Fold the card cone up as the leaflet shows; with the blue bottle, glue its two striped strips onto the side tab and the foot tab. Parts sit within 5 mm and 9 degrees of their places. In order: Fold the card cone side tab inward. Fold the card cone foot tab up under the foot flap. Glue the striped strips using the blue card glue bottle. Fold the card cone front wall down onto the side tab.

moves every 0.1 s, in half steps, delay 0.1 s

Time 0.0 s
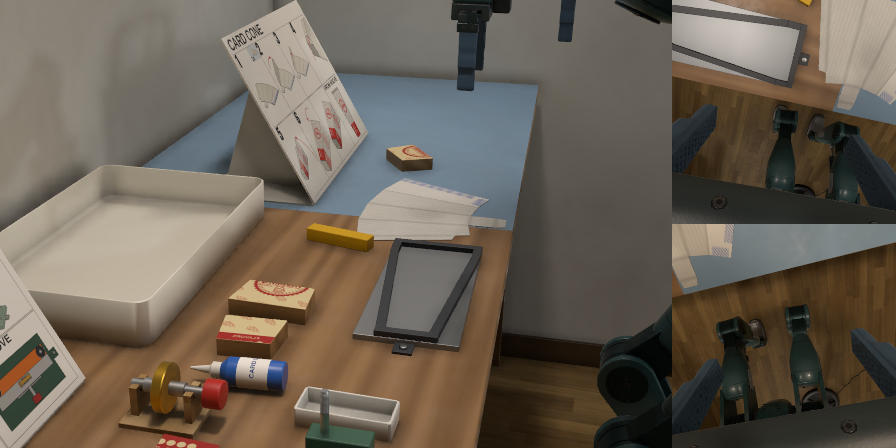C522 R594566625500600500523500597110e626523692 L546568549501600500524500597110e580525483

hold
B502503498
B508509494
B516518489
B522525485
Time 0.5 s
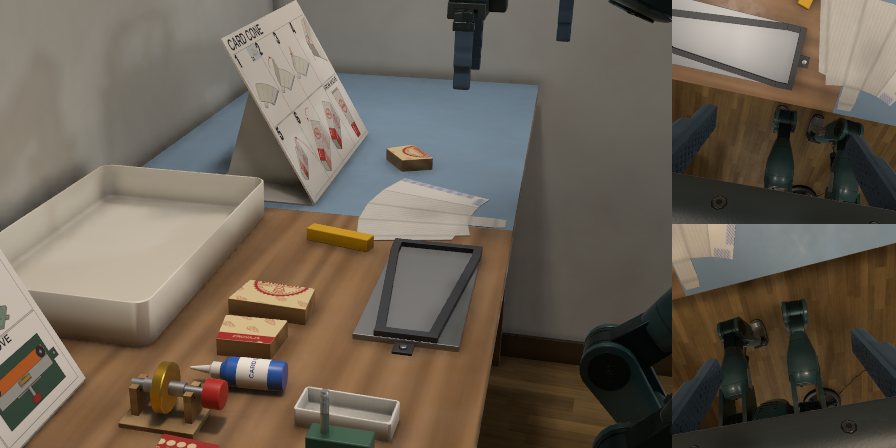C522 R591566624500600500525500597110e624523690 L542567548500600500526500597110e575525482

B524528484
B522526485
B517519488
B509510493
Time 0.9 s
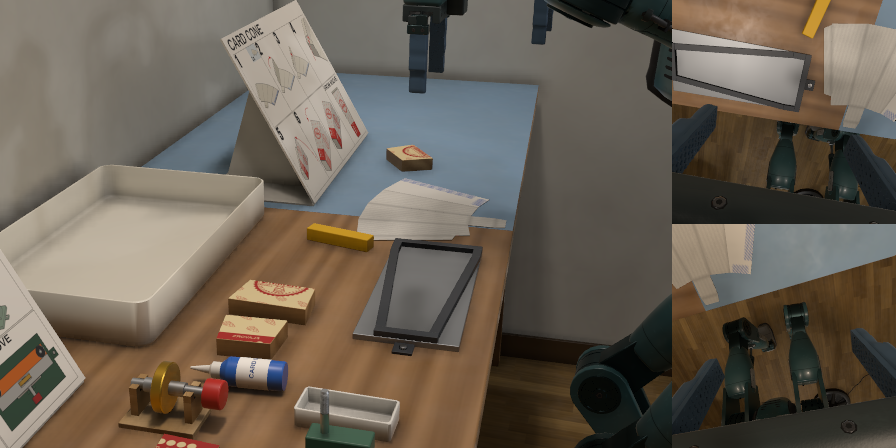C522 R582566619500600500528500596110e619523685 L530568545501600500530500596110e563525479

hold
hold
hold
hold
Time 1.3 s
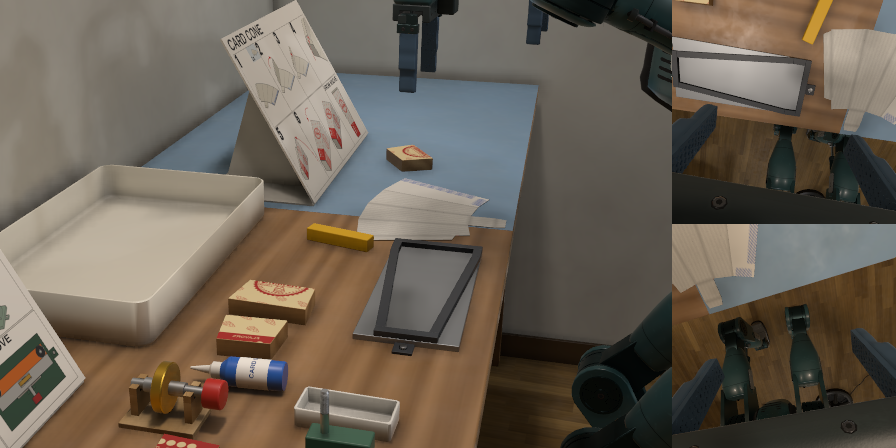C522 R581566619500600500529500596110e617523684 L529567546501600500530500595110e559525478

hold
hold
R473524496494500502460 L506528513500494500460
R442550492486498503460 L512560528500488500460
R418572490482498504460 L516588541500484500460
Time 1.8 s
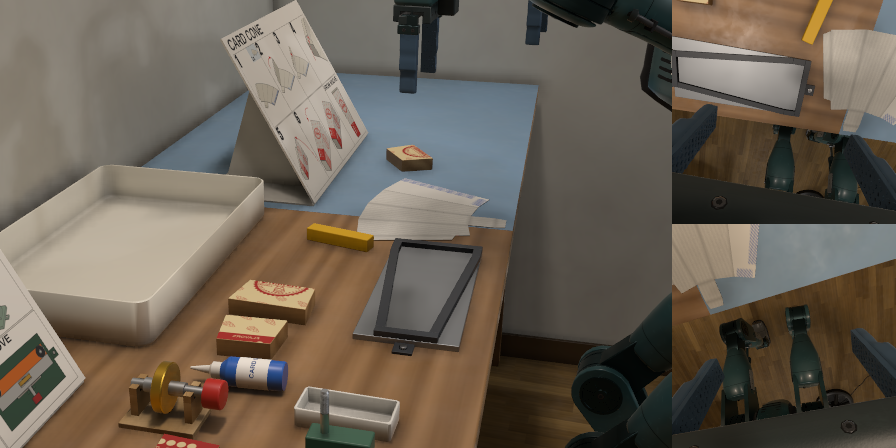C522 R580567618499600499529501596108e617525684 L529569546500600500529500596106e558525478

R408580489483498506460 L520596546500484500460
R405586488485498505460e462550488 L524602547500484500460e476524529
R403586489483498506460e461550484 L523604547501486502460e476524536
R401586489483496506460e460554482 L523604547501486502460e476528540
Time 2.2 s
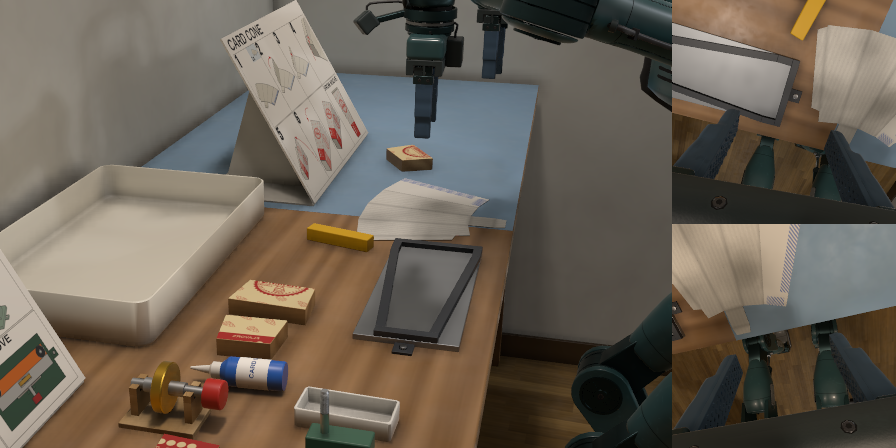C522 R562583616497599487528513595072e609535683 L533589555501600499518500598070e554531483

R401586489483498506460e461558478 L520604546500484500460e474536543
R403586489484498508460 L519604544502484499460e476540546
R405588488484498508460 L517600538503484501460e479542545
R406590490484498508464 L513584525501486502466e484538535
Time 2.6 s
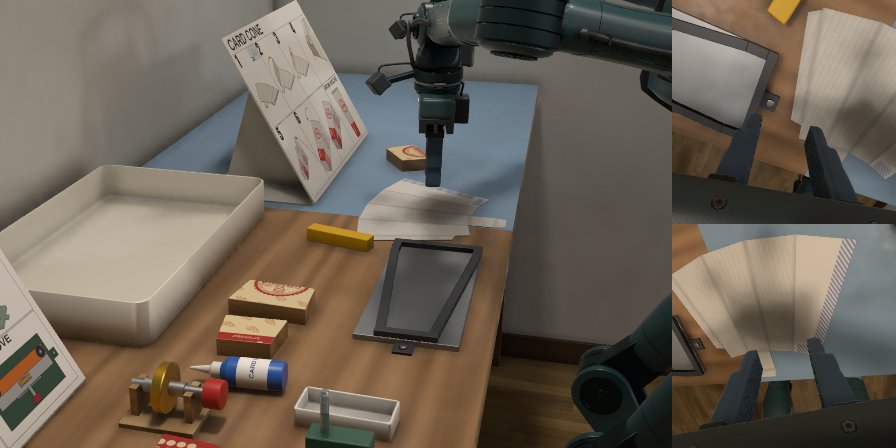C522 R541601613495597475525526593036e601547678 L537610565501600500507500600034e548538493

R414590489483498506500 L506564511500486500500e491528522
R440580491483498506500 L501534502e496516508
R470564493486498507500 L500512500
R489534498491500505500
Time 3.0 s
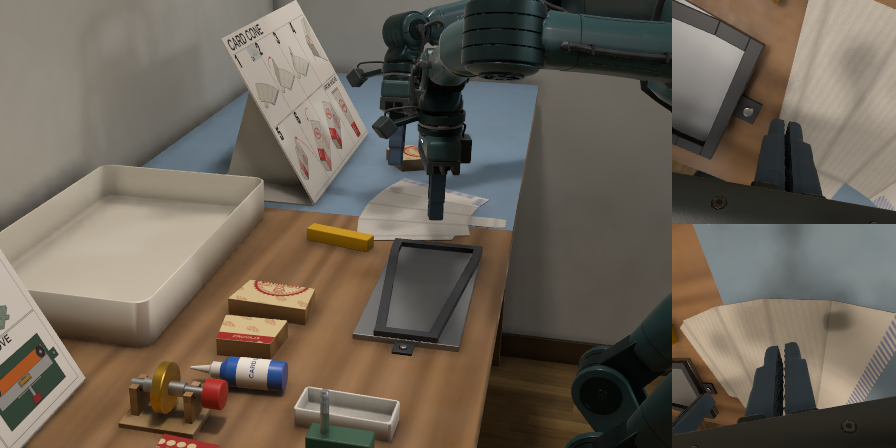C522 R525619611492593463522538590000e594560670 L539624568501600499498501600000e546544498

R496512499
hold
hold
R497520499
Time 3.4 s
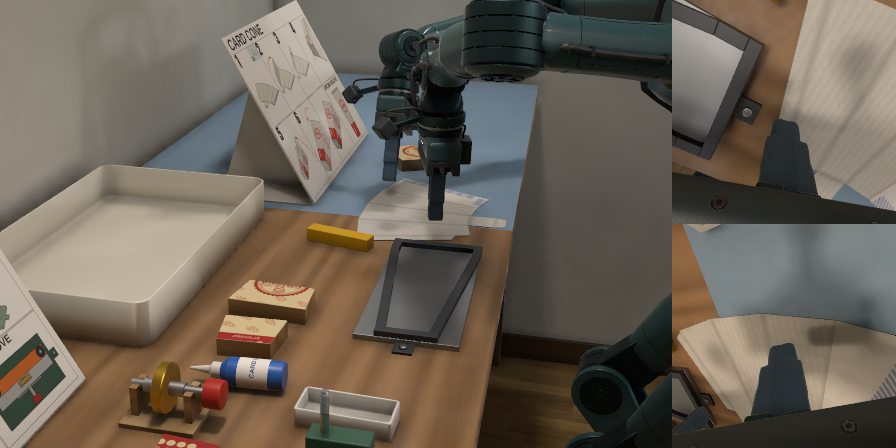C522 R523623611490591459521542588000e594564669 L539624568500600500498500600000e546544498

R495540498
R495544498
R498530501
R500516500
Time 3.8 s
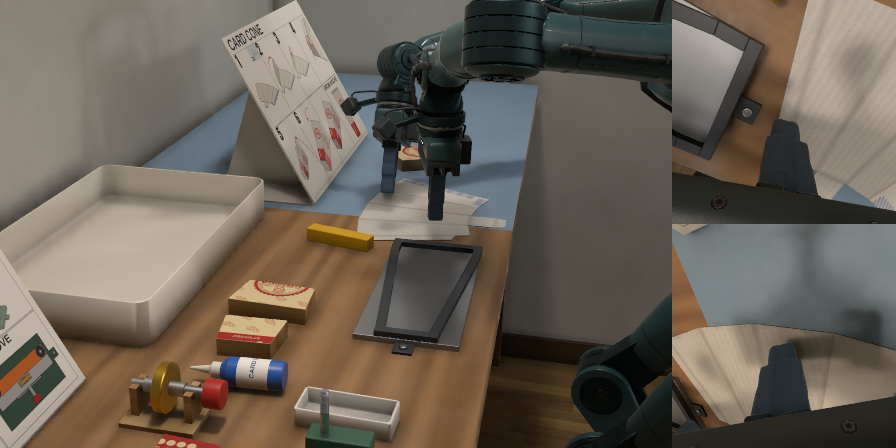C522 R522630610490591459522542588000e593567668 L539624568500600500498500600000e546544498

hold
R503510501500500500500
hold
hold
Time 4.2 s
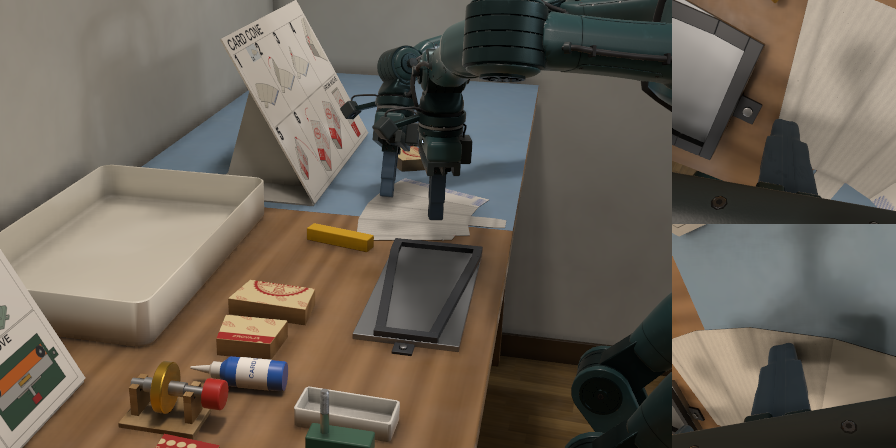C522 R522630610489591459521542588000e594567668 L539624568500600500498500600000e546544498

R500508506 L499508503500502500500
R499506515 L499514503500504500500
R498506526 L499516503500506500500
R496506533 L501516502500508500500
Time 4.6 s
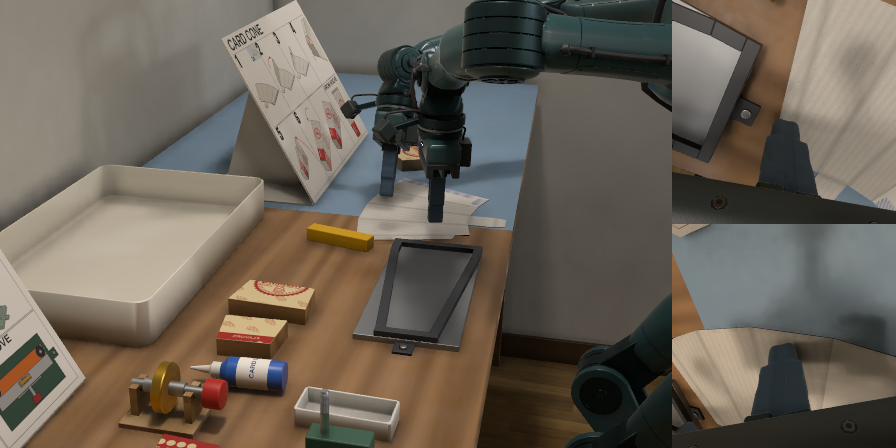C522 R522630611489590458521543588000e594567668 L539626568500600500499500600000e546545498

R498508530 L501516502500508500500
R500506523 L498516501500506500500
R501506515 L498510501
hold
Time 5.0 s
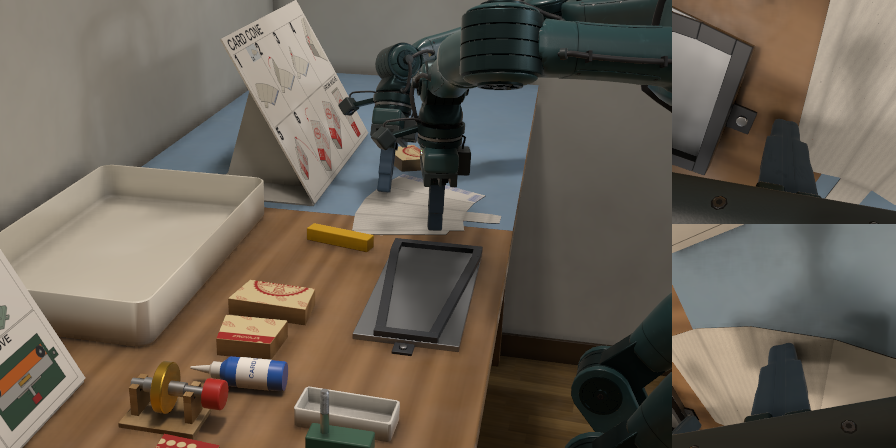C522 R521630616489590459521543588000e595568670 L539629569500600500504500600000e545546499

hold
hold
R501508502 L496512499500502500500
L493522498500504500500
L495524498
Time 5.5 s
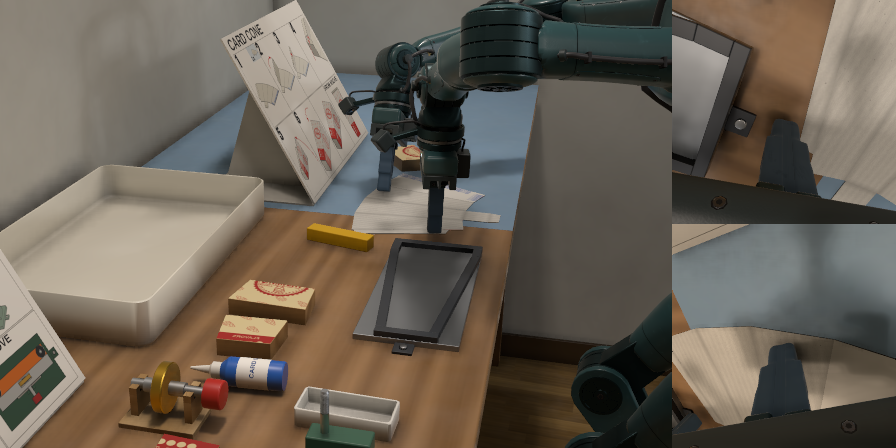C522 R521630617489590459521543588000e595568670 L539630569500600500505500600000e545547499

L498516501
hold
hold
hold
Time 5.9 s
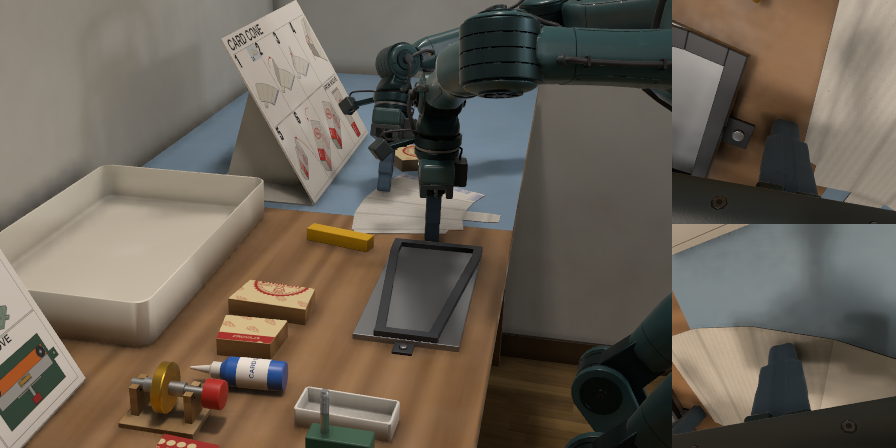C522 R521630617489590459521543588000e595568670 L538632569500600500506500600000e545549499

L499504511
L501500521
L501500521
hold
R500508500
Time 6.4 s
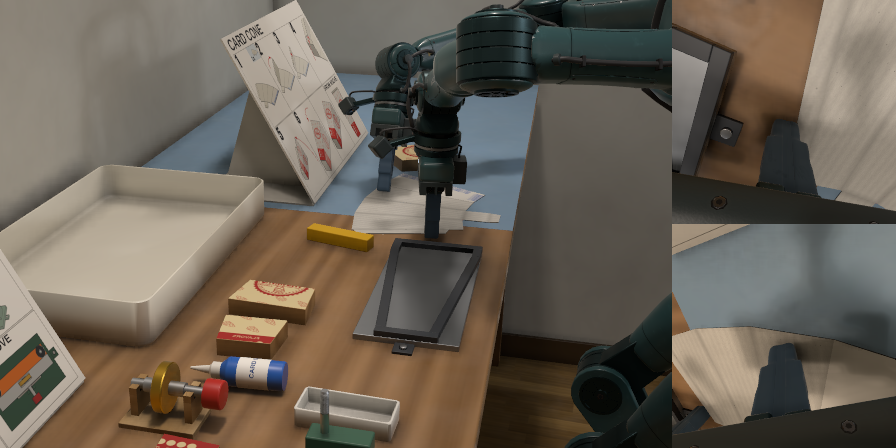C522 R521630617489590459521543588000e595568670 L539632571500600499506501600000e545549502

hold
hold
hold
L499500504
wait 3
L499498504501502504500
L499496504503502508500
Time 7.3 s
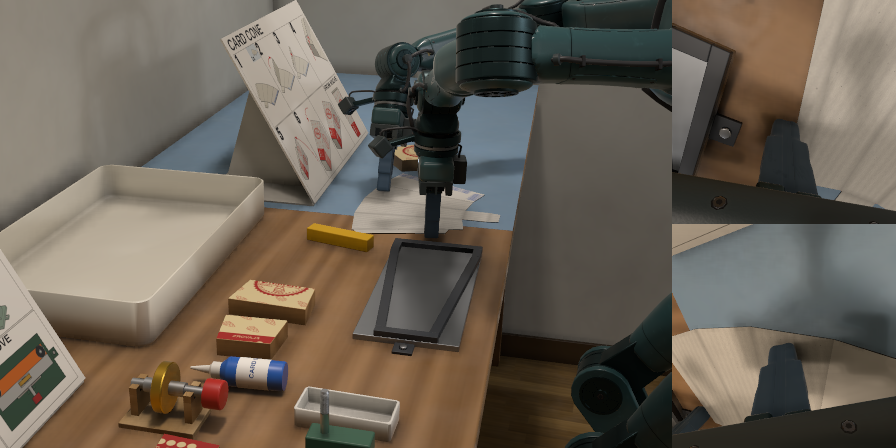C522 R521630617489591459521542588000e595568670 L539632571500600499506501600000e545549502

L499492504504500518500
L498490505507500525500e502476495
L499490504507500527500
L499492504508500523500
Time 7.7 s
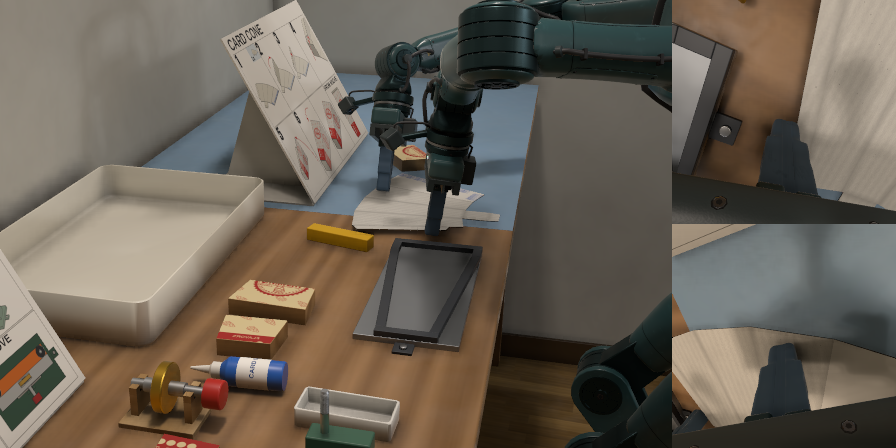C522 R521630617489591459521542588000e595568670 L539631571487599502507499600000e545546502

L499492504507500521500
L498492505508500518500
L500488506513490514500
L501484508519482512500
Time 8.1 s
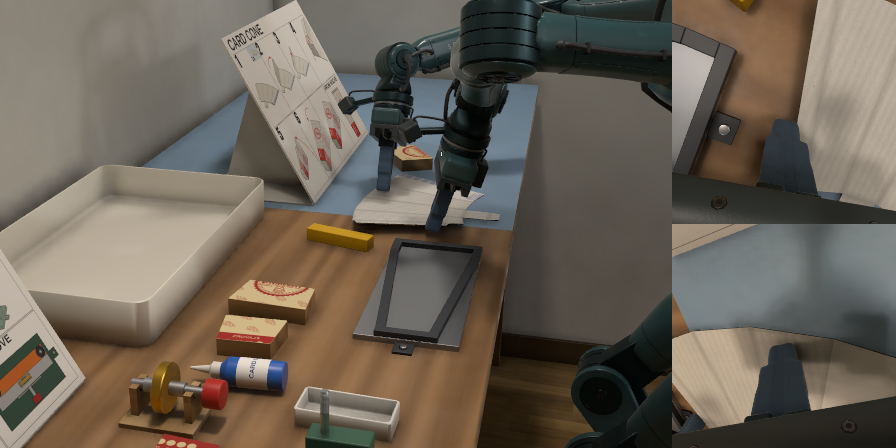C522 R521630617489591459521542588000e595568670 L539630572473596507506495600000e545545501

L502480512526482508500
L502476518532490506500
L502472525534502507500
L501472529533514510500
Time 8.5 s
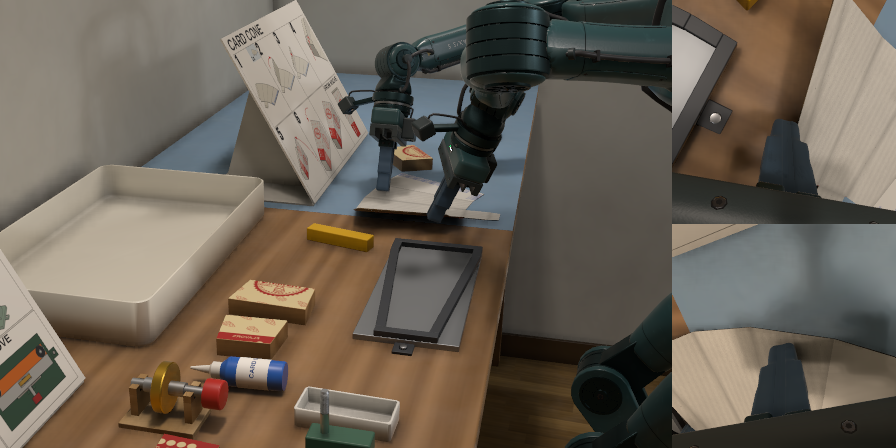C522 R521630617489591459521542588000e595568670 L539625574466592521497477597000e546546495

L500478532529522511500e510504461
L502484531523526511500
L503490533513522508500
L503496535506518504500
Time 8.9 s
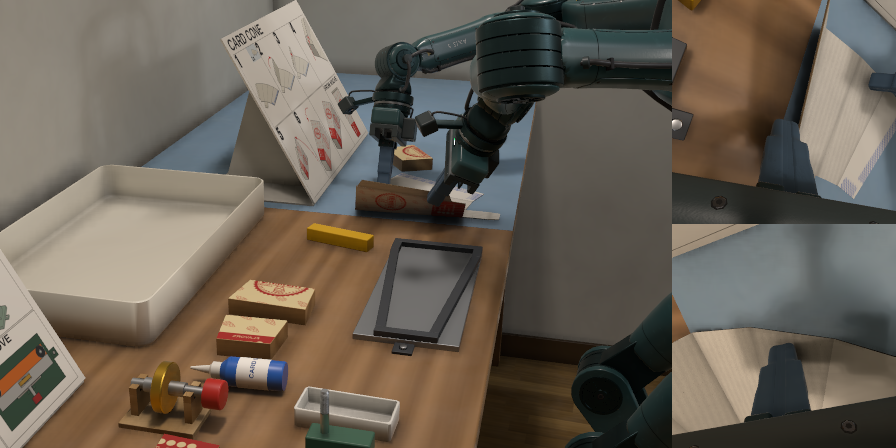C522 R521630617489591459521542588000e595567670 L540621580464583543513459590000e548547488

L502502537503514503500
L504506537501514502500
L504508537499516498500
L504510537499516496500
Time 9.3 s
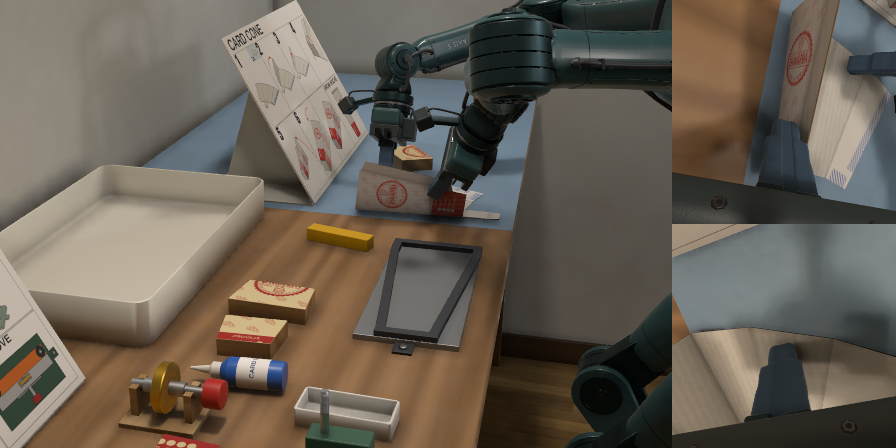C522 R521630617489591459521542588000e595567670 L541621588467582547524459588000e547548492

L503514535494516494500e492490545
L503520533485514494500e491482560
L501524529477510495500e492480568
L501528523473506495500e494484576
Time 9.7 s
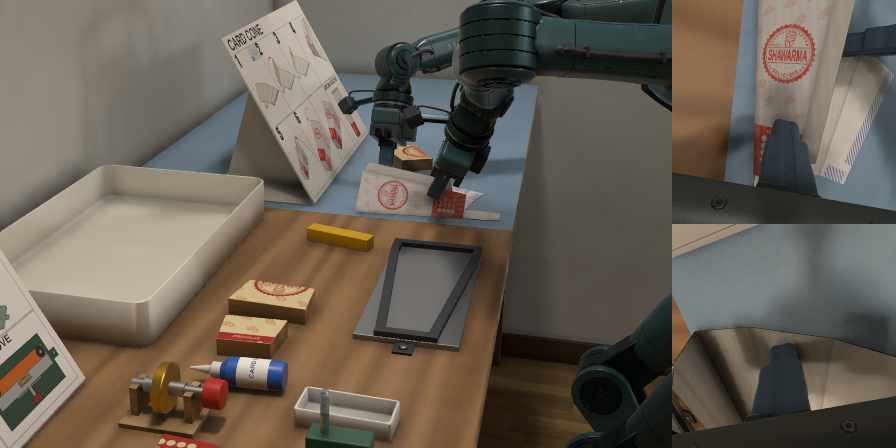C522 R521630617489591459521542588000e595567670 L541625595476586545532464588000e545546501

L501526516473504496500
L501522510478502497500
L501520504487502498500
L498512501493500498500
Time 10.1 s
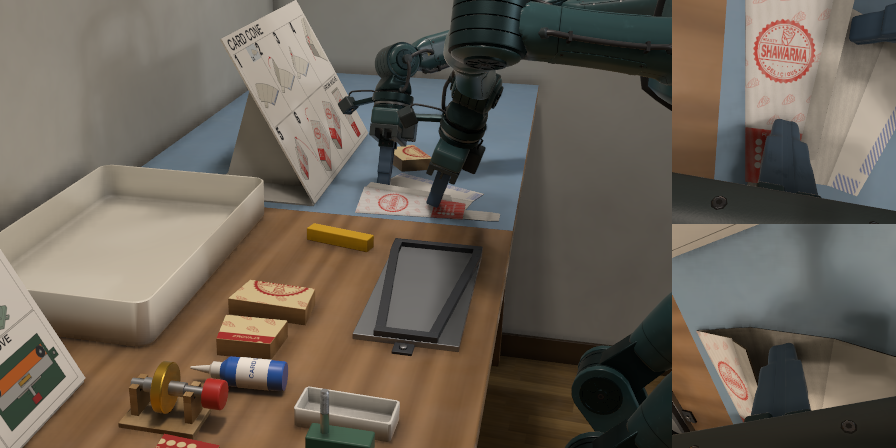C522 R521630617489591459521542588000e595567670 L542630598480594529534479592000e544544516

L499488496493498498500
L497466492487496498500
L499452484482492498500
L498450475480488496500e508456506
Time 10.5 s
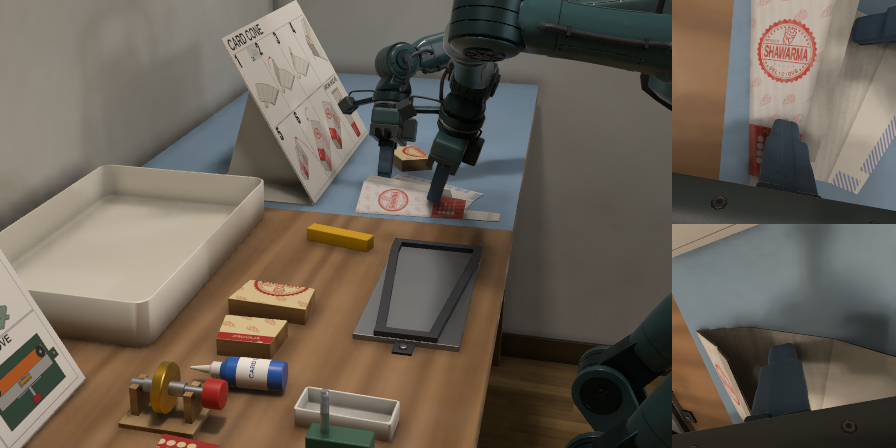C522 R521630617489591459521542588000e595567670 L542626597480596522532485594000e545542517

L498454463481484494500e509460495
L498460456482482491500e508470491
L498468465485482494500e506474487
L499474479491486499522
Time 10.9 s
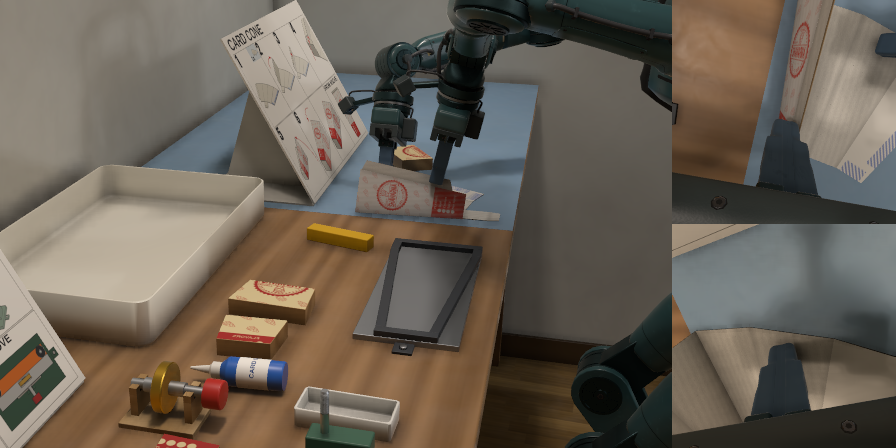C522 R521630617489591459521542588000e595567670 L541617589483598507521497598000e546534516

L502484495494492500500
L502494506
hold
hold
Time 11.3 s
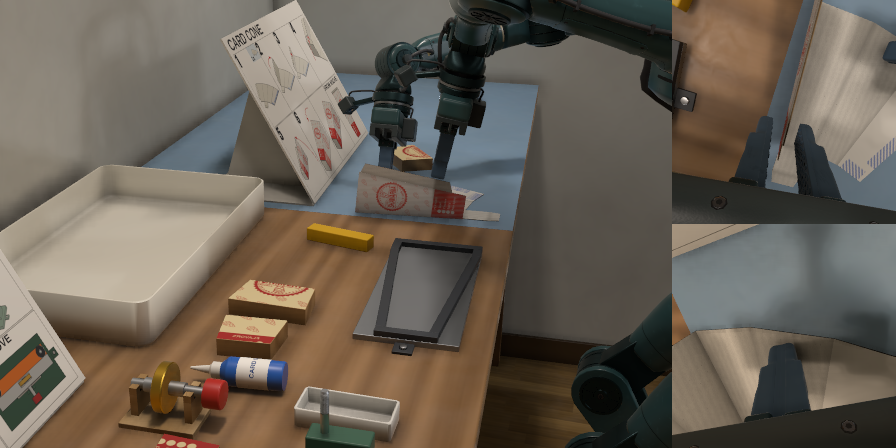C522 R521630617489591459521542588000e595567670 L542614588483599502516500599022e547531517

hold
L499520503504500501500
L498538507506500500478
L499532504
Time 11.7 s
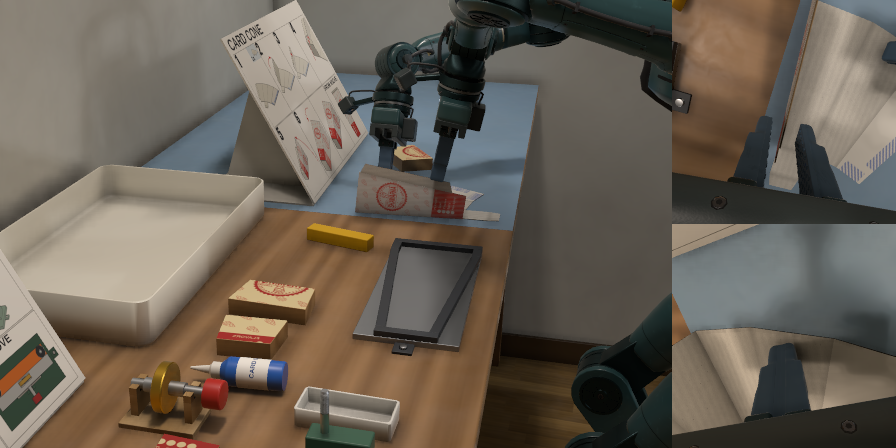C522 R521630617489591459521542588000e595567670 L542616589483598504516499599022e547532517

hold
hold
L500500500498498501500
L498500494488494502500
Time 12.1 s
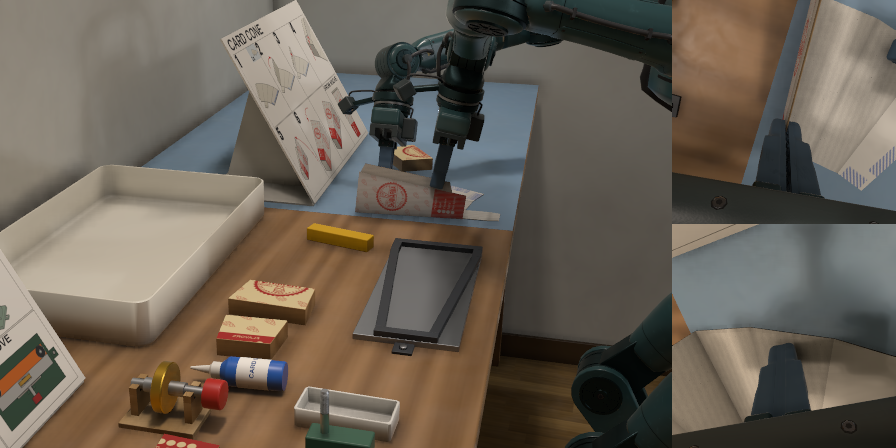C522 R521630617489591459521542588000e595567670 L542619589483598505515498599001e546535517

L498502488477490501500
L497504484471488501500
L496506482469486502500
L496506482469486502500e510498554
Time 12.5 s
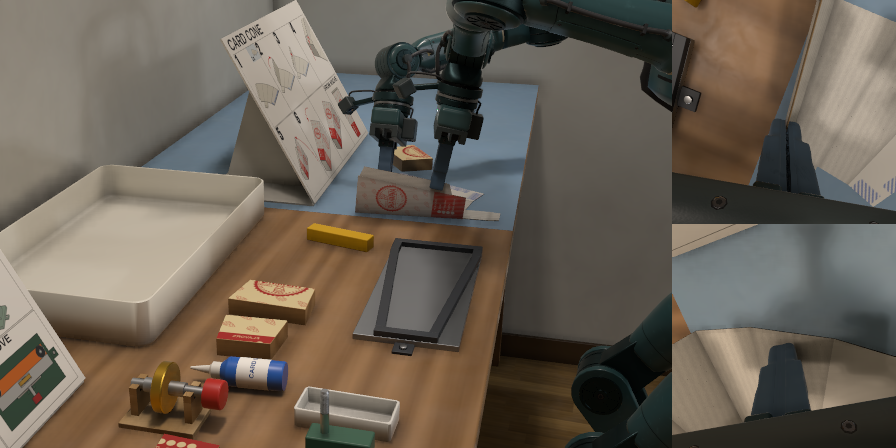C522 R521630617489591459521542588000e595567670 L541619587482598488509514599000e547534524

L497506486468488500500e512500555
L499504492473492501500
L498504494477494501500
L498502494479494501500
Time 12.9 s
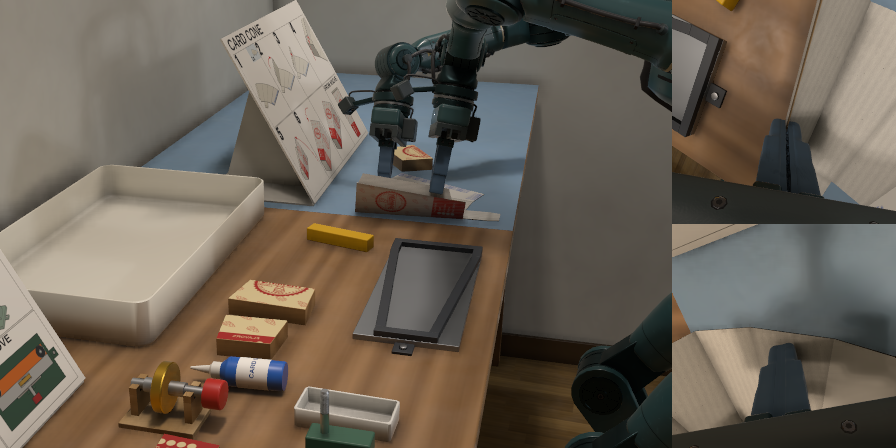C522 R521630617489591459521542588000e595567670 L541620584483593467502533594000e549534534

L499502498483496500500
L501496510494502502500
L503492520508508504500
L505492528516514503500
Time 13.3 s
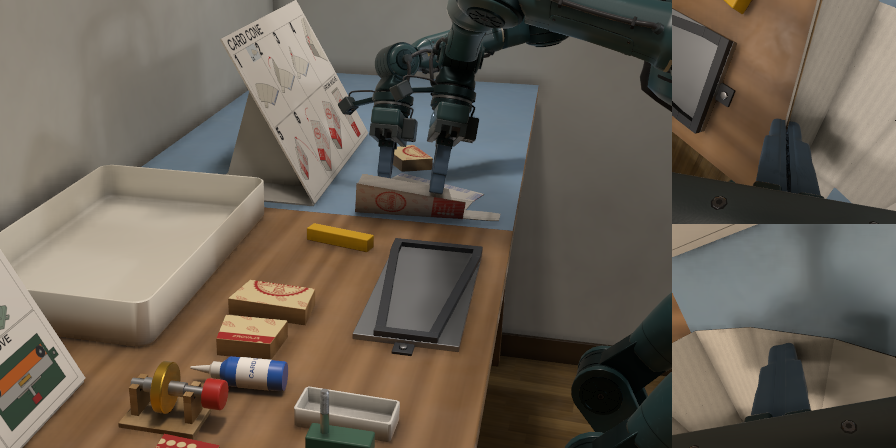C522 R521630617489591459521542588000e595567670 L541620585482590460501541591000e551536540

L505494526515514501517
L502498518510510499500
hold
L498500501500500500500
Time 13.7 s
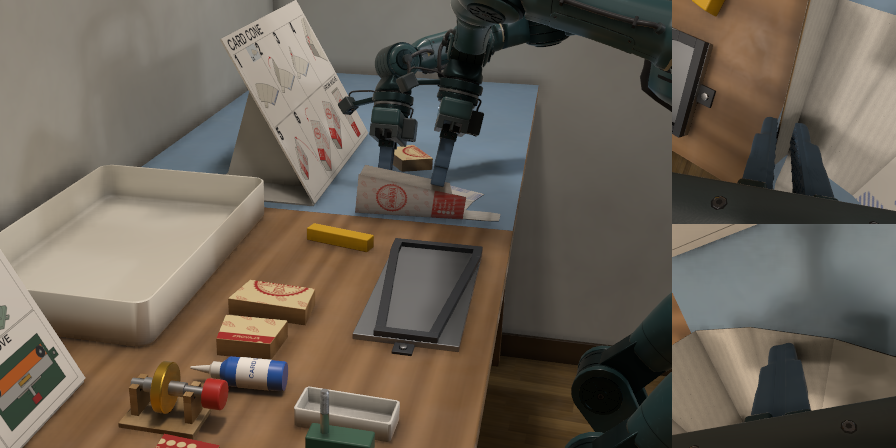C522 R521630617489591459521542588000e595567670 L542619589479593470508533594018e550534539

L500498500500500500500
L503494501508500499500
L503488501516502497500
L503482501520504497500
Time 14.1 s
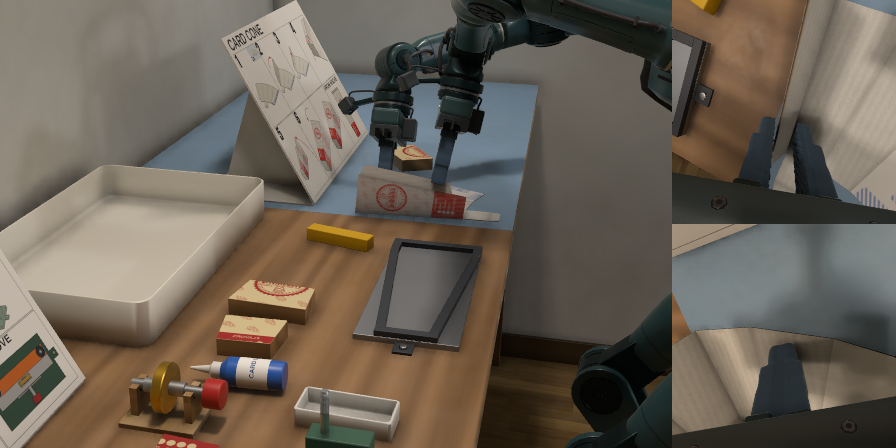C522 R521630617489591459521543588000e595567670 L542618590479594473509529595018e550534538

L503482501520504497500
L501490496522504497500
L498496488524504496500
L497500484526504495500e492494433
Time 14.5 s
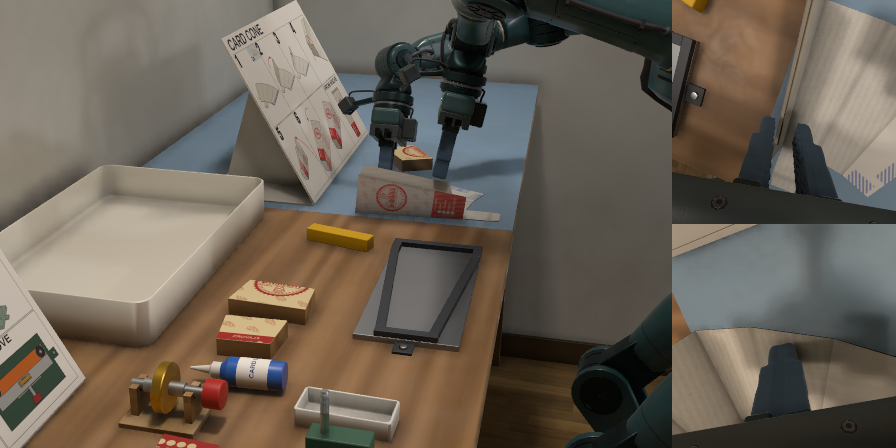C522 R521630617489591459521543588000e595567670 L542615589481597489512514598018e548532528

L497498486524504496500
L499500490514502497500
hold
hold
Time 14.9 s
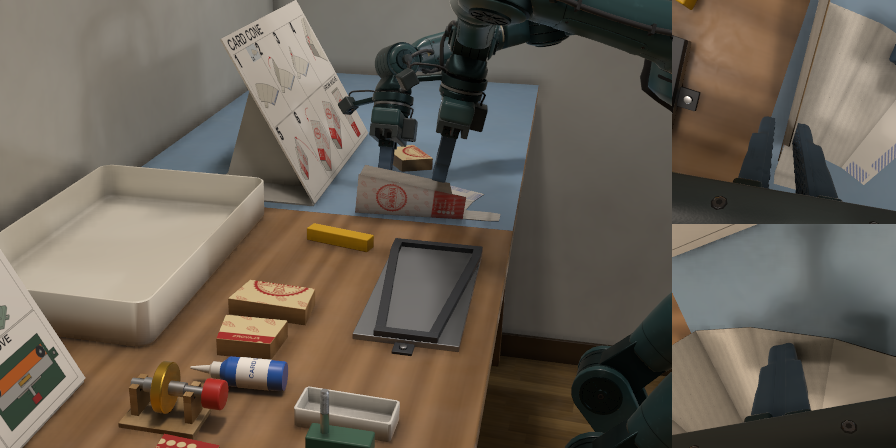C522 R521630617489591459521542588000e595567670 L542615586482598502514500599018e547531516

hold
hold
L498502494
L497504491500498500500
L497508492
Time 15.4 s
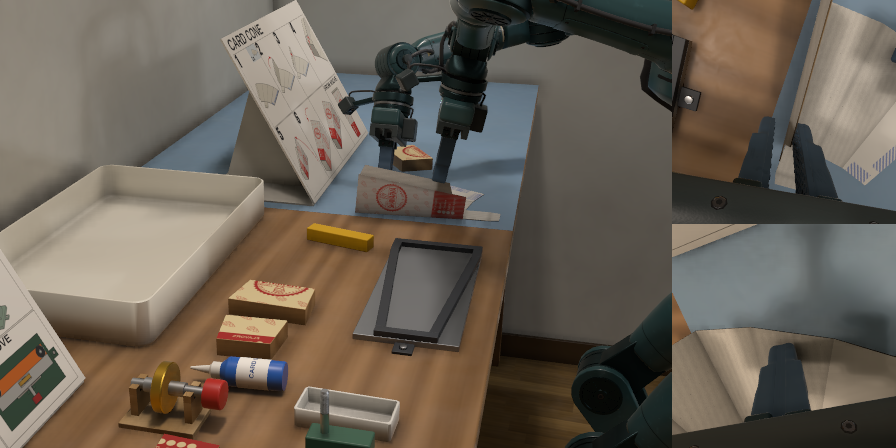C522 R521630617489591459521542588000e595567670 L542615586482598502514500599018e547531516

L497512499
L497514503
L498514505
L499514509
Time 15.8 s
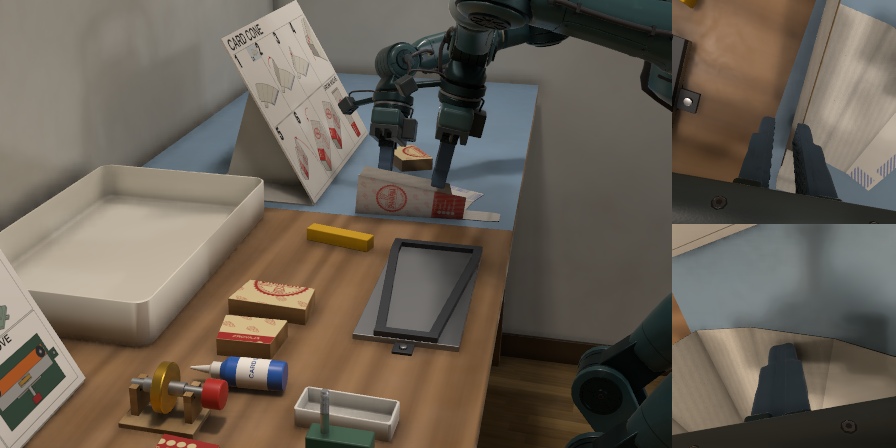C522 R521630617489591459521542588000e595567670 L542617586482598502513500599018e547532516

L498518511
L498520511
L497522510500500500493
L498522511
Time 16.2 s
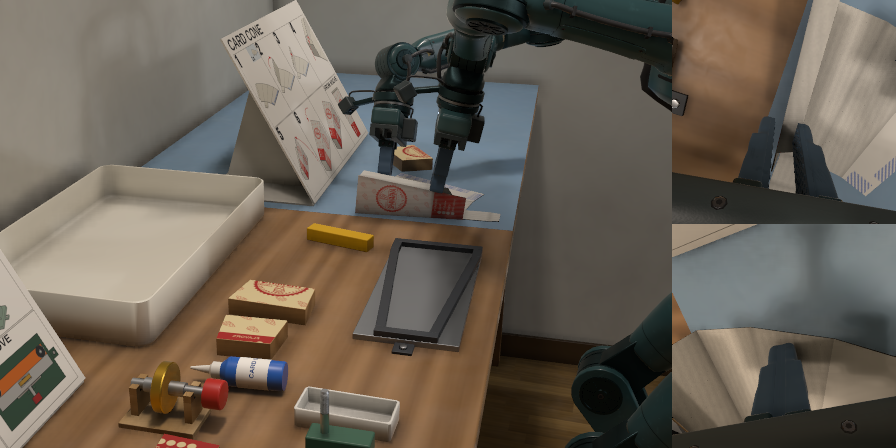C522 R521630617489591459521542588000e595567670 L542620588482598502513500599018e546534518

L498520513500500500491
L496520508
L494520502
L497516499
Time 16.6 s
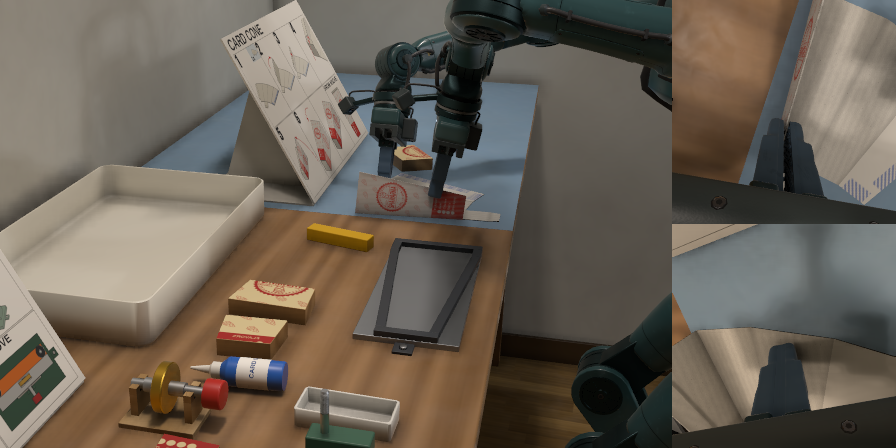C522 R521630617489591459521543588000e595567670 L541623590482598502513500599004e546537521

L497508499
hold
L499504498499498498524
L499502503
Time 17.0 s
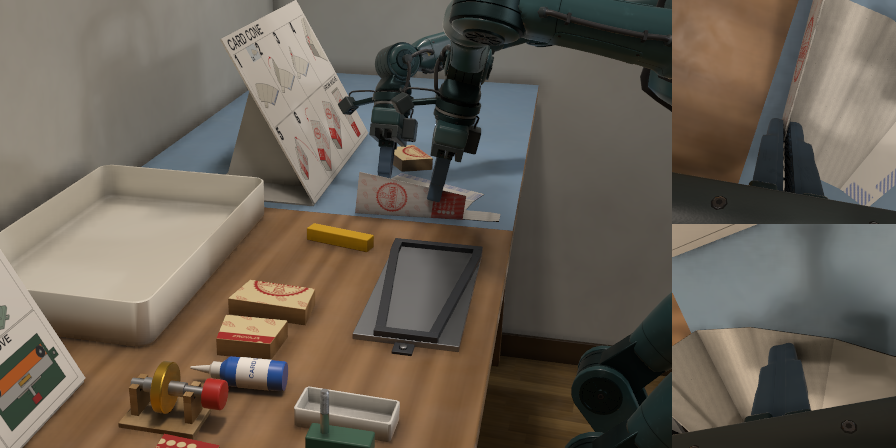C522 R521630617489591459521542588000e595567670 L541624590482598503513500599004e546538521

L501500508
L502494512
L501494510
L501490510
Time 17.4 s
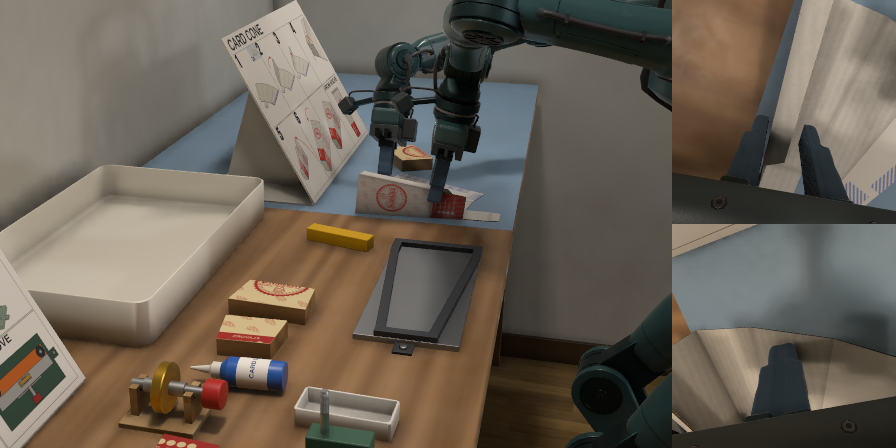C522 R521630617489591459521542588000e595567670 L541624591483599502513500599028e546538522

L503486508
L505470502
L506460494e506472492
L504470494
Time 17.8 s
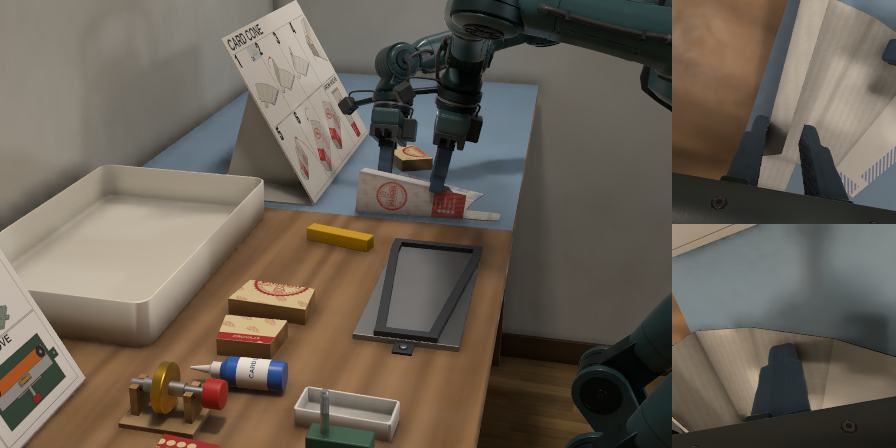C522 R521630617489591459521542588000e595567670 L542620592483599502513500599028e546536522

L501488497
hold
hold
L516502486495530498472
